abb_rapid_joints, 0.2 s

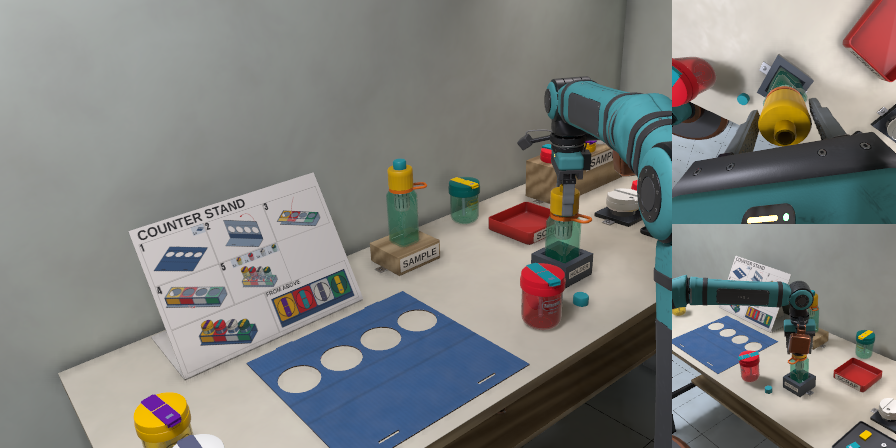R joints 31 9 88 0 83 96, 652 -348 973, 0 1 -100, 80 -60 0, 68. Camera -263 613 1534, 83 -38 -41, -46 -88 -10
MoveAbsJ [30.6,8.5,88.4,0.4,82.9,96.2], vmax, fine, tool0;
g_MoveTo 67.5;

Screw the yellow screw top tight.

MoveAbsJ [30.6,8.7,88.1,0.3,83.3,61.7], vmax, fine, tool0;
